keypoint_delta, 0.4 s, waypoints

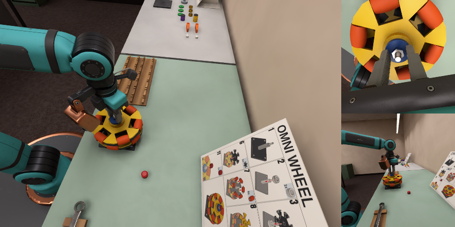R -160 464 336, 0 100 0, 79 0 -61, 27. Camera 581, 4 80 60, 100 -5 0

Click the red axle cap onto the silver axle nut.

R513470481500499500500499499
